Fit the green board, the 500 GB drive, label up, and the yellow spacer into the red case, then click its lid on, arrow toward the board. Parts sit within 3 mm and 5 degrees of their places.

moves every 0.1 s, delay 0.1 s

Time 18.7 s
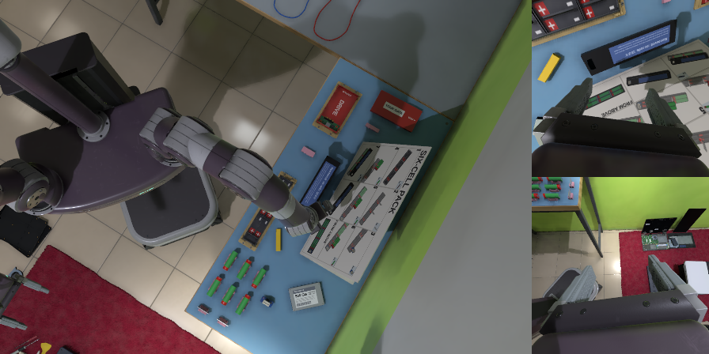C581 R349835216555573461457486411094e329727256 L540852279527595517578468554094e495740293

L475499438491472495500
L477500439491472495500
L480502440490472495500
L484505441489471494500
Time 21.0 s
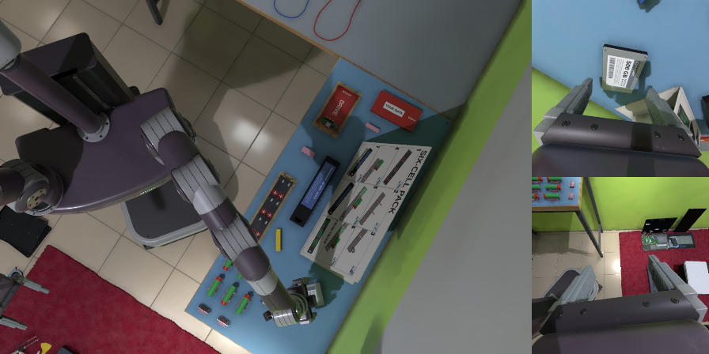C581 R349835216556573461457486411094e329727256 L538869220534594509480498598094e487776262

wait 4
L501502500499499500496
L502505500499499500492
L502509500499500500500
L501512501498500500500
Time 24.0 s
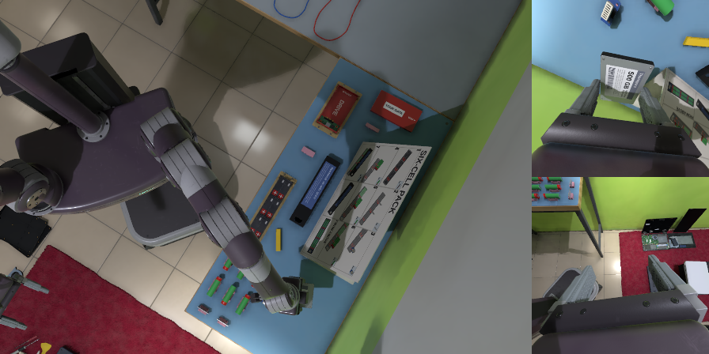C581 R349835216556573461457486411094e329727256 L528851225527596494516501599070e483753269

L487476528500525503500
L490478531500525503500
L494481534500525502500
L497485535500524501500
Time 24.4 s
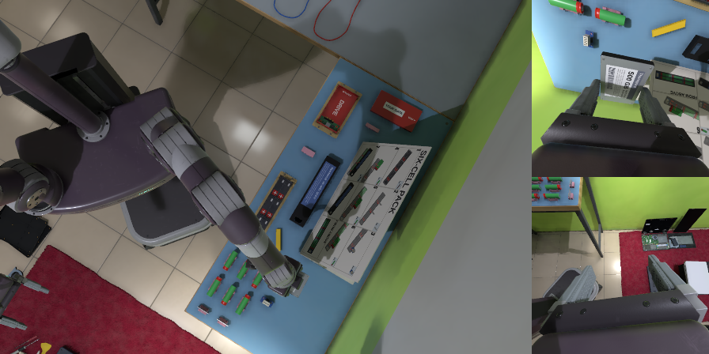C581 R349835216556573461457486411094e329727256 L523841236520597485552503585070e481738280

L500488536500522500500
L503490537500521500500
L505493534500519500500
L504496529500516500500
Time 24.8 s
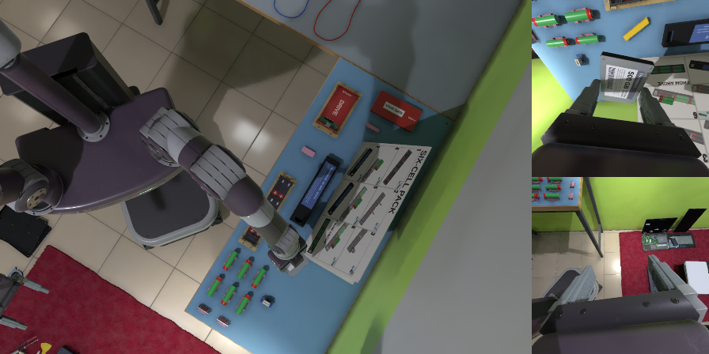C581 R349835216556573461457486411094e329727256 L523836251514597478576504564070e481729292

L503498519501510500500
L502499510501505500500
L501499504
L500499502
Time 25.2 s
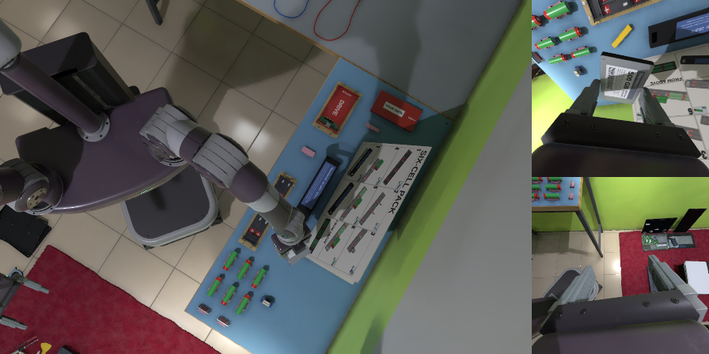C581 R349835216556573461457486411094e329727256 L524836258511597477584504554070e482728297

hold
hold
B498502500
B491508500
B481516501
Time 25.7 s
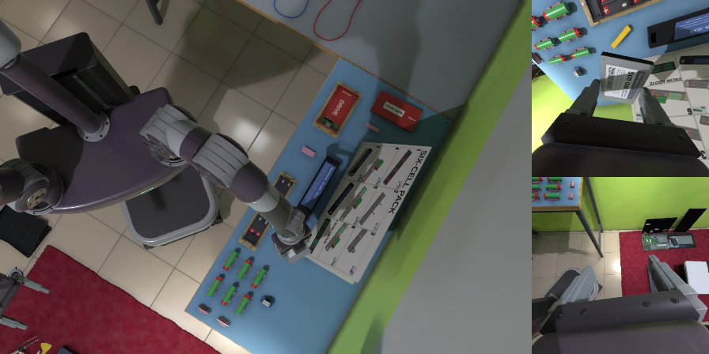C581 R349836216556573461457486411094e329727256 L524836258511597477584503554070e482728298

B471525502
B463532502
B457537502
B453540502
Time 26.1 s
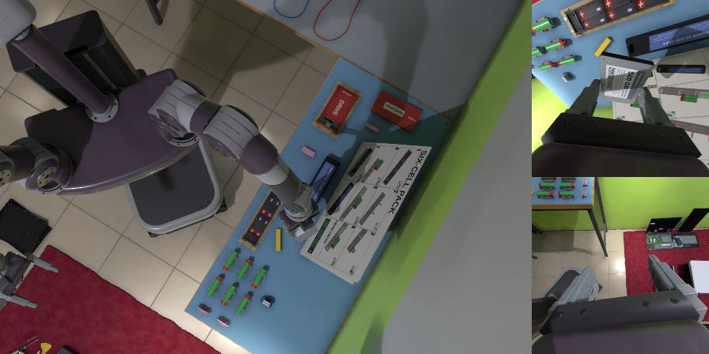C581 R356835233556573461457486411094e334726271 L531836276511597477584503554070e488728313

B452541502
B453540503
B457537503
B463532502
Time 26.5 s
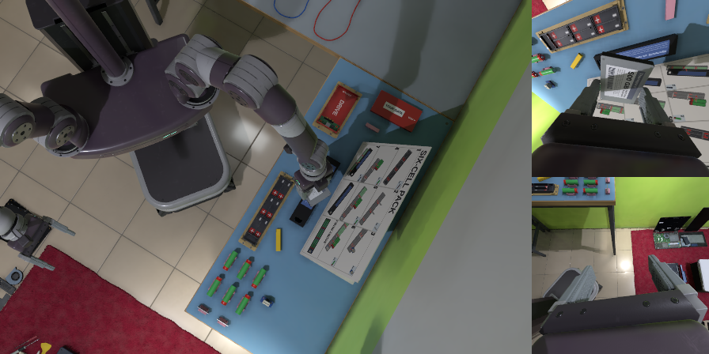C581 R366835258556573462458486411094e344727295 L540836302511597477584504555070e497728338

B470525501
B480517501
B490509501
hold
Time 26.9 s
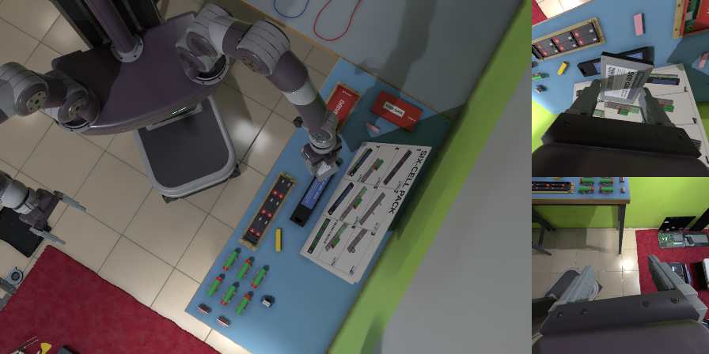C581 R371835272556573461458485410094e350727311 L546836317511597477583504555070e503728355

hold
hold
hold
hold
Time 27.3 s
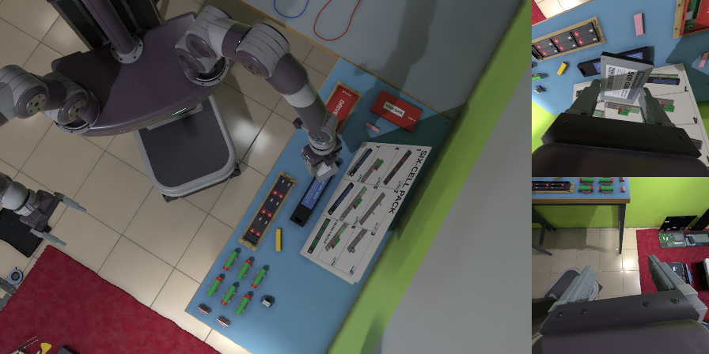C581 R371835271556573462458486410094e350727312 L545836316511597477583503555070e503728356

L502500504500502500500
L505503506500504499500
L511508513501510498500
L517514522502516497500
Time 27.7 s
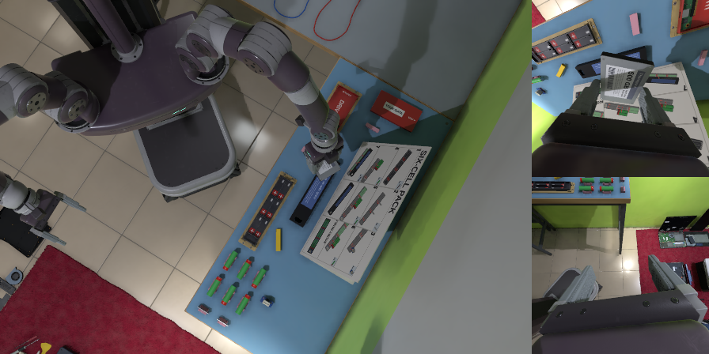C581 R371835271556573462458486410094e350727312 L547837318511597477586503551070e504729356

L522519531501521497500
L524521537501524498500
L522522541500526499500
L519522544499527500500
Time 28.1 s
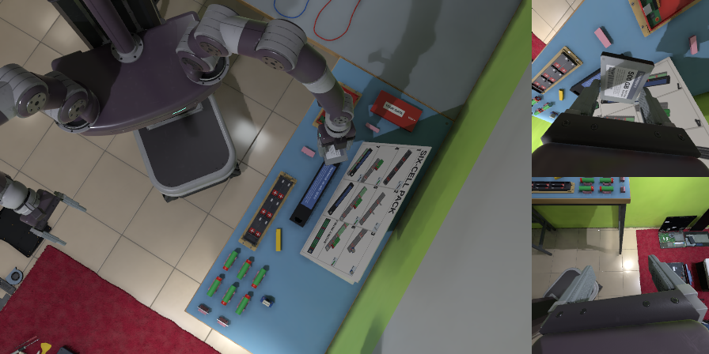C581 R371835271556573462458486410094e350727311 L557845331505597475598500521070e513735361

L516523547498529500500
L515524548498530501500
L513527548497530501500
L509529547496528501500
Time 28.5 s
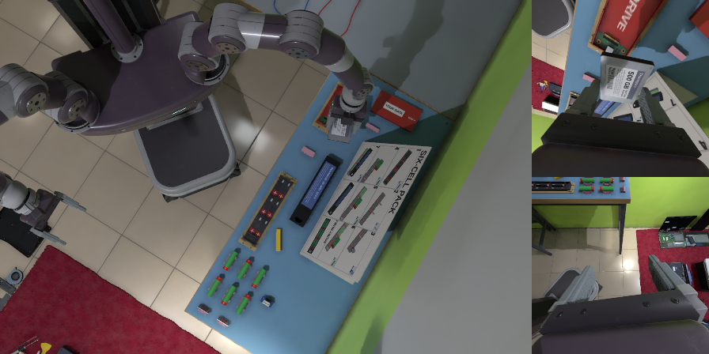C581 R371835271556573462458486410094e350727311 L563854348494596472598501482070e524746372

L505527537496522501500
L502523526498515500500
L500516513500507499500
L499509504500503499500
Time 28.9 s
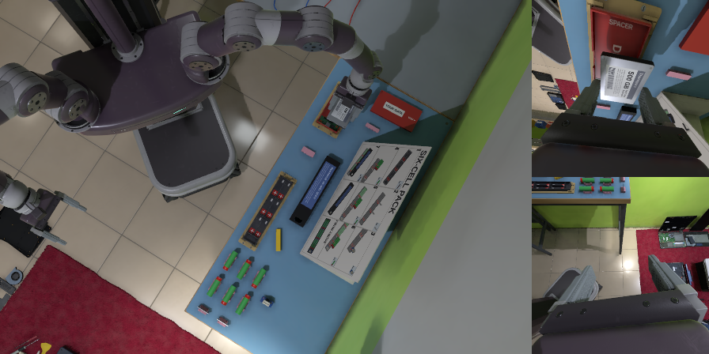C581 R371835272556573462458486410094e350727311 L566867365482594470587500450070e532759382

L499503501
L499500501500500500500
hold
hold
hold
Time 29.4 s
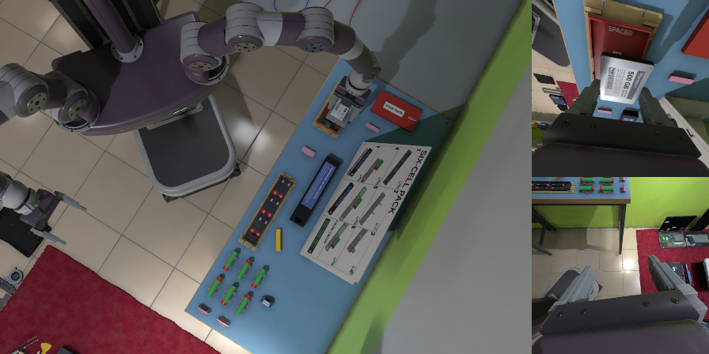C581 R371835271556573462458486410094e350727311 L566869365482594470586500449070e533762383

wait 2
L499499502500500501500
L498501505
L497503508501500502500
L497504510502500503500
L497504510501500503500
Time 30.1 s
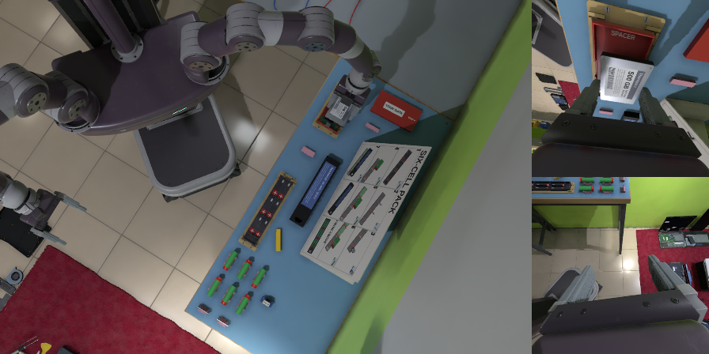C581 R371835271556573462458486410094e350727311 L565870367480594471586502449070e534763384

L497504509501500502500
L497504507501500501500
L498502504
L499501501
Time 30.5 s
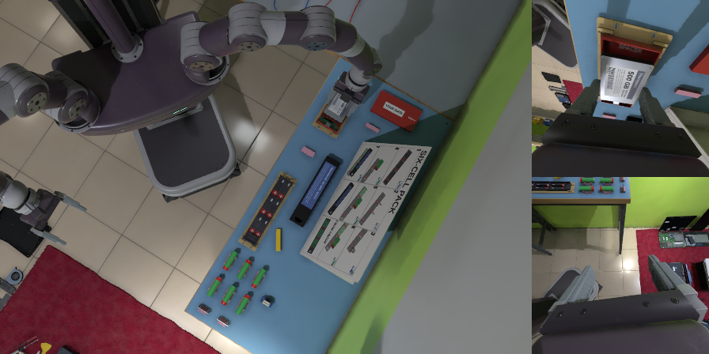C581 R371835272556573462458486410094e350727311 L564872370477593472586506449070e535765386

L500500500
L501500499
L500501500499500498500
L499502500498500496500
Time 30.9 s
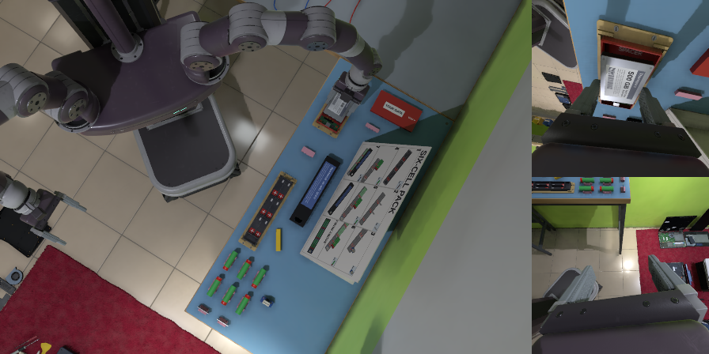C581 R371835271556573462458486410094e350727311 L565873371477593472586506449070e535766386

L499503501497500496500
L499503501
L499503500
L499503500
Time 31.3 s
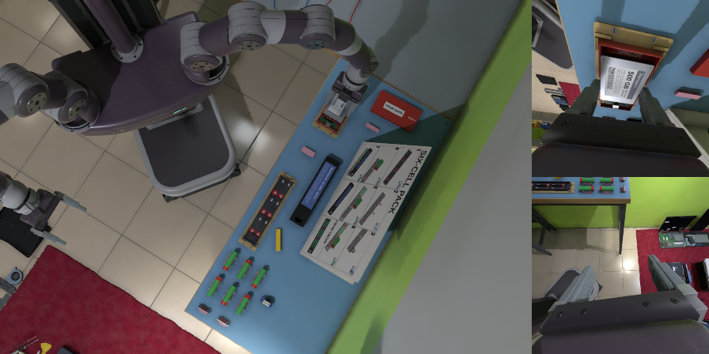C581 R371835272556573462458486410094e350727311 L565875371481593470586501449070e534766387

L499502499
L497502498
L496502496
L496502495500500500500
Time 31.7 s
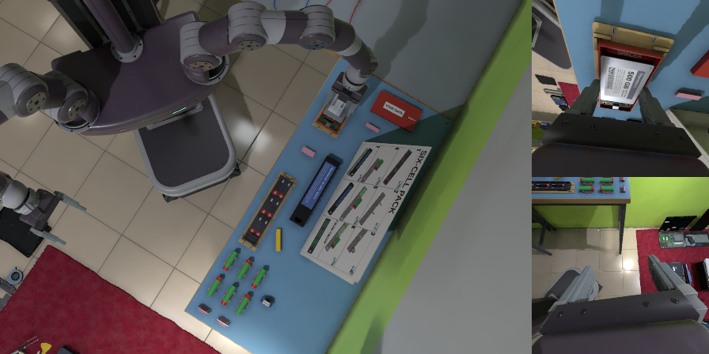C581 R371835272556573462458486410094e350727311 L565875370481593469586500449070e535767387

L496502495
L497502496
L497501497
hold
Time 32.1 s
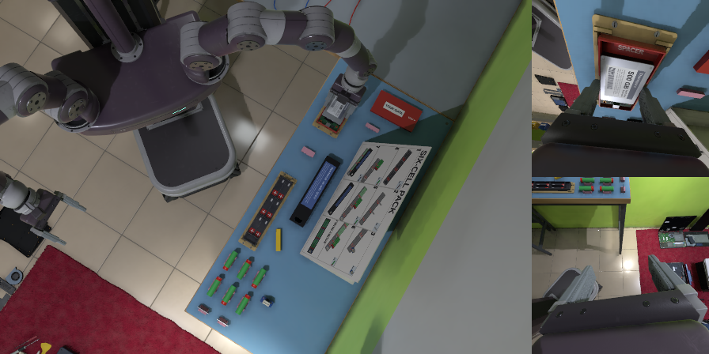C581 R371835272556573462458486410094e350727311 L564875369482594470586500449070e534766386

hold
L498500498499500500514
L499499499
hold
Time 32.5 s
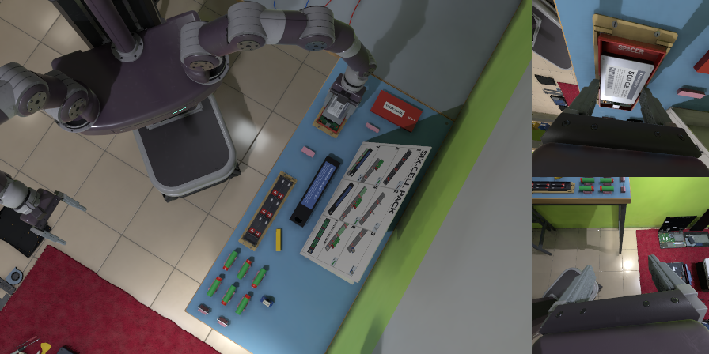C581 R371835272556573462458486410094e350727312 L564875369482594470586500449083e534766386

L500498501500500500500
L500493501
L499486500
L499478496500501499500
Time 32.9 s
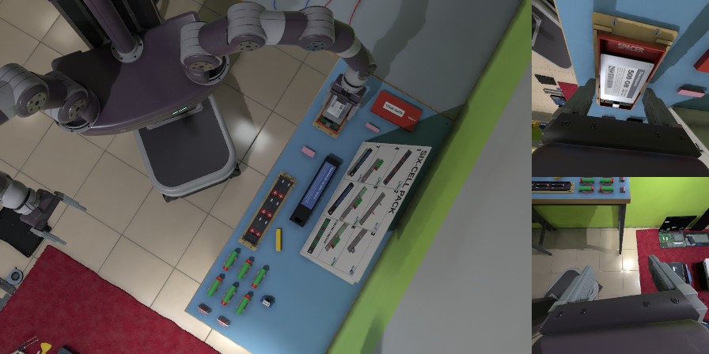C581 R371835271556573462458486410094e350727312 L564874369482593470586500449084e534765386

L499472490500502497500
L498471476501505493500
L495474460502508489504
L491482446503511487500
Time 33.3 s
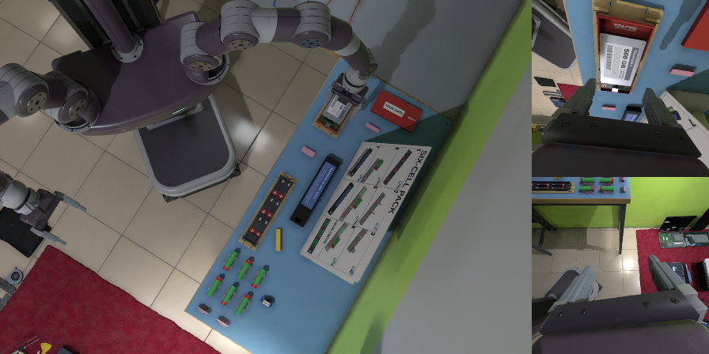C581 R371835272556573462458486410094e350727312 L564864364486595471584496446084e530755382

L487490437503514486511
L484494433503516486500
L482495434504516487500
L478497435504517489500
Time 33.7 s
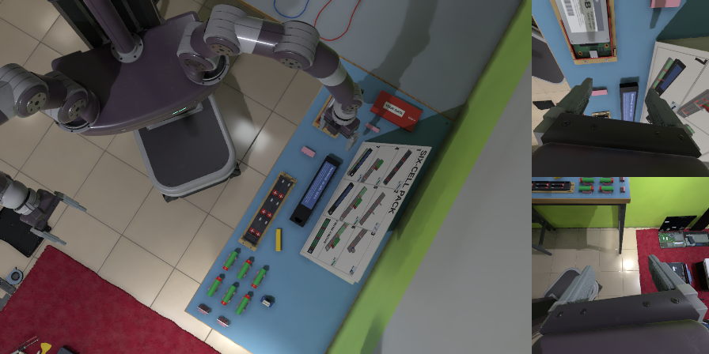C581 R371835271556573462458486410094e350727312 L559859338501597478570484430094e520747364

L475498436504517490500
L473499437504517491500
L472499439504517492500
L470501440505517492500
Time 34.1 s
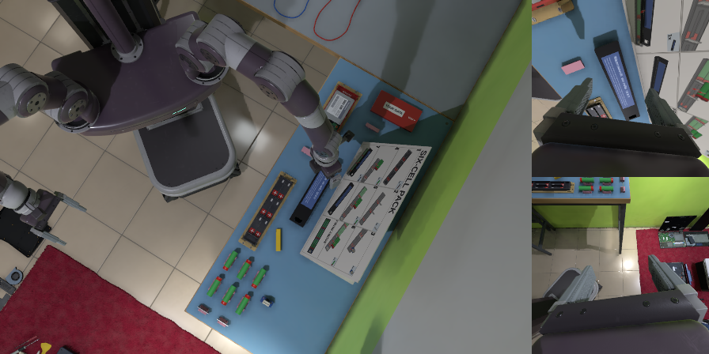C581 R371835271556573462458486410094e350727312 L549858311511598484547481414094e511746346

L467502441506517492500
L464504444507516491500
L463506446508516491500
L462511450509515491500
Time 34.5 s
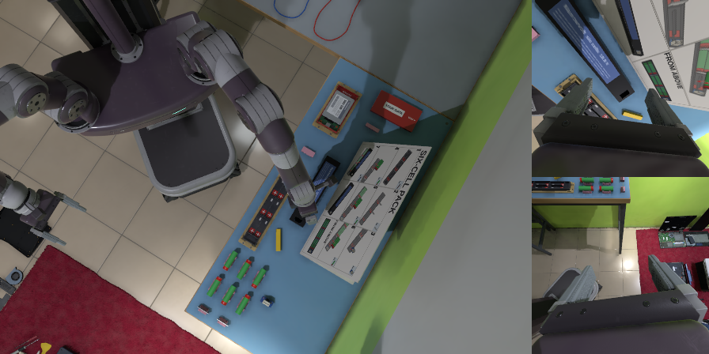C581 R371835271556573462458486410094e350727312 L535859286520598490522486403094e499751329

L463516456509513490500
L469518467507510492500
L479516480505507494500
L489513491
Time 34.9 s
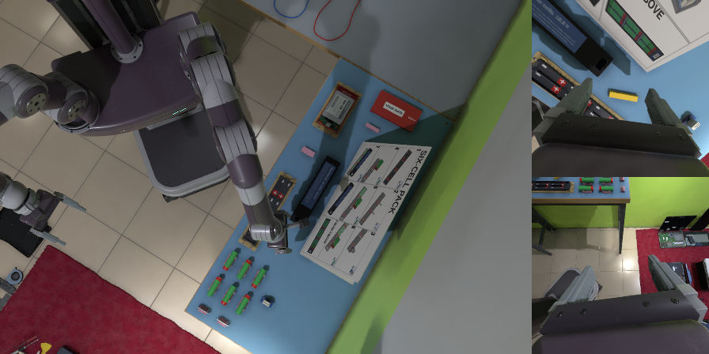C581 R371835271556573462458486410094e350727312 L521865267531595499502498400094e486764315

L497508497500501499500
L500504501
hold
hold
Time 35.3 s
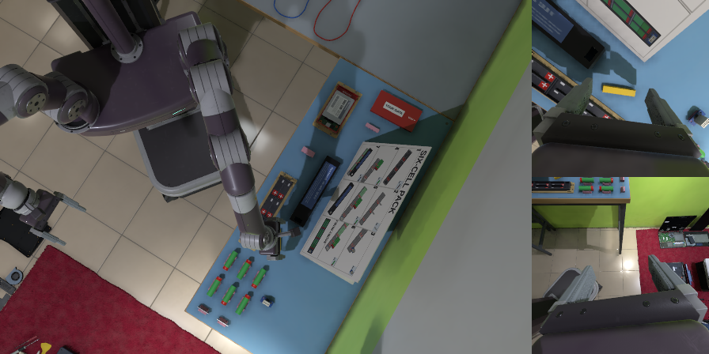C581 R371835271556573462458486410094e350727312 L518869264534594500499501400094e484769313

hold
hold
hold
L501499501
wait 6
L501501502500500500495
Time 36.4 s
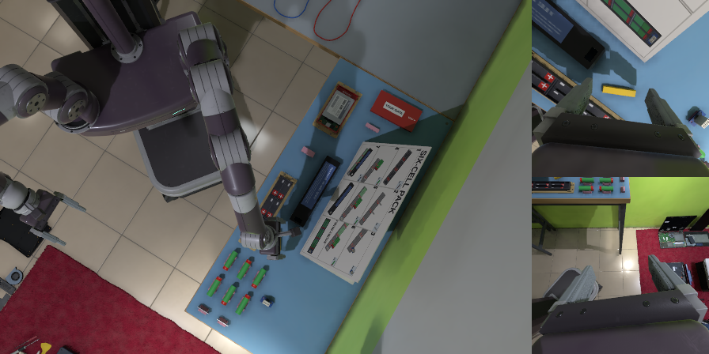C581 R371835271556573462458486410094e350727312 L518869264534594500499501400094e484769313

L502504502500499500490
L502507502
L501509501499499500500
L500510501
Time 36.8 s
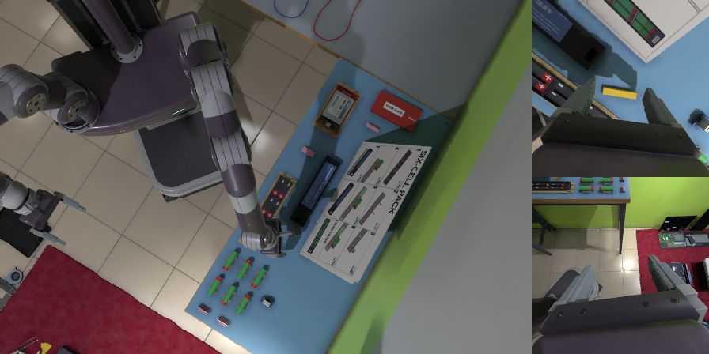C581 R371835271556573462458486410094e350727312 L518872264534594501500501400084e484771312

L500509502
L500505501
L501502501
hold
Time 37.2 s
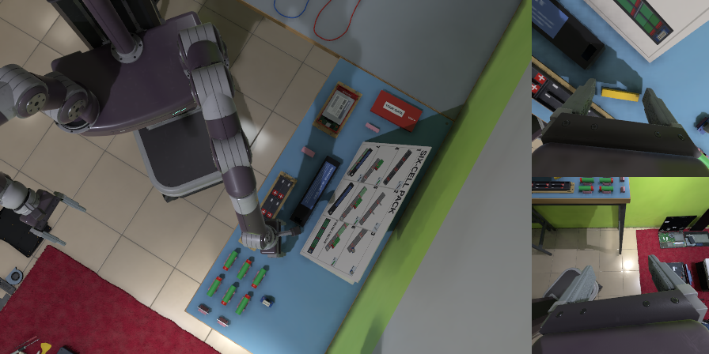C581 R371835271556573462458486410094e350727312 L518875264534594500500500400084e485774312

hold
L500499501500500500471
hold
hold
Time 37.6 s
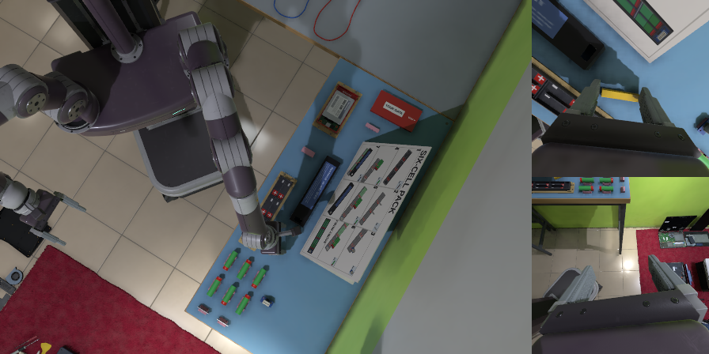C581 R371835271556573462458486410094e350727312 L518875264534594500500500400056e485774312

hold
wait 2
L500499501500500500529
hold
hold
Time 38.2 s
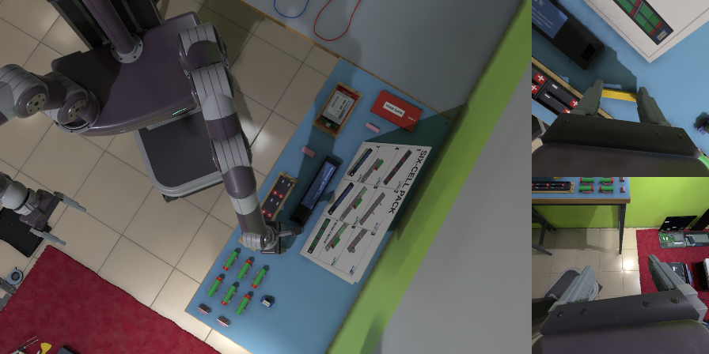C581 R371835271556573462458486410094e350727312 L518875264534594500500500400076e485774312

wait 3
L500500501
L500501501
L499502500
L499503500
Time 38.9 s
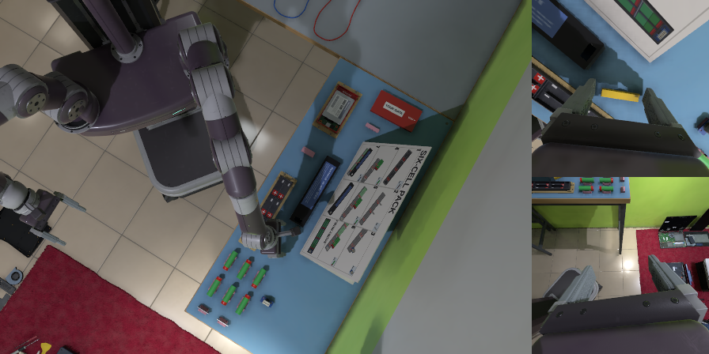C581 R371835271556573462458486410094e350727312 L518876264534594501500500400084e485774312

L499503500
L500501501
hold
L501499501500500500471
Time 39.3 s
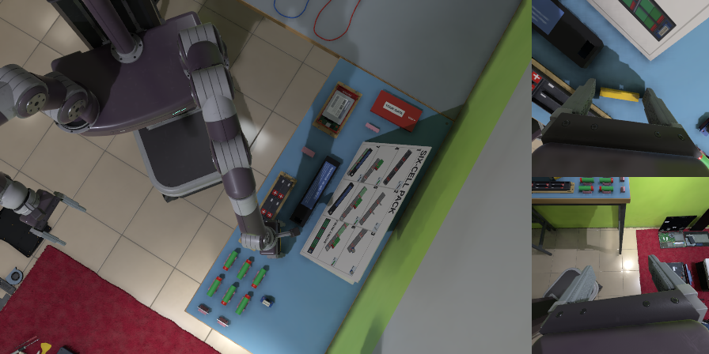C581 R371835271556573462458486410094e350727312 L518877264534594501500500400084e484776311

hold
hold
L500499501
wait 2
L500493501
L501485502
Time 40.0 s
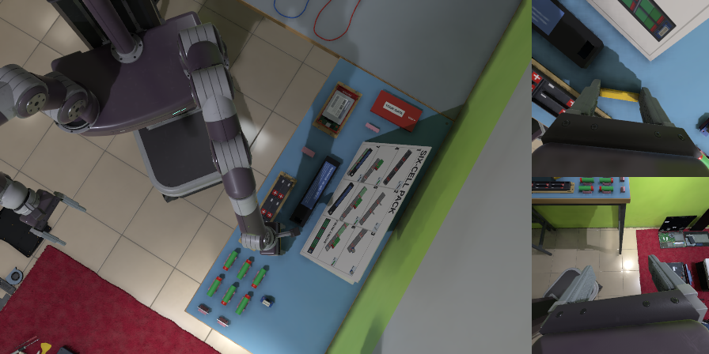C581 R371835271556573462458486410094e350727312 L518877264534594501500501400069e484776311

L503477505499499500500
L507472509499498500500
L517472522498495501500
L528477536497491501500
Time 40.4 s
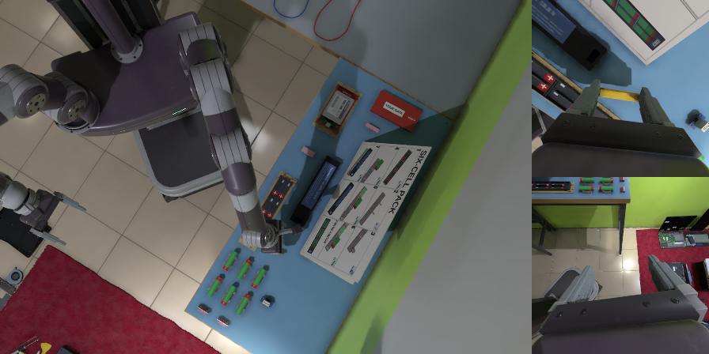C581 R371835271556573462458486410094e350727312 L519868265534594500502499400069e485767314

L536485549496488501500
L539492558496486501500
L538496563497485501500
L536497566497484501500
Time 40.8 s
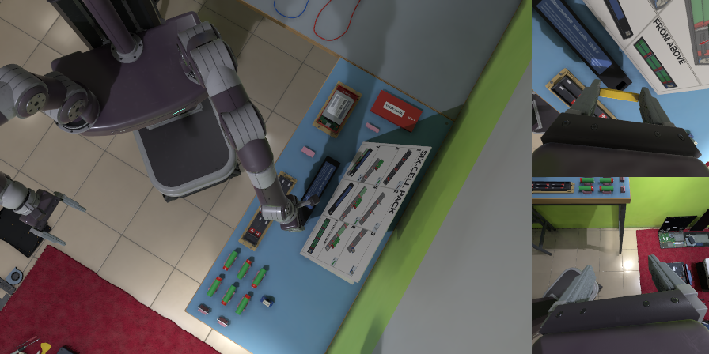C581 R371835271556573462458486410094e350727312 L533862284533595499518493402069e494755325

L534498567498484501500
L532498569498483501500
L530499570499483500500
L529499571500482500500
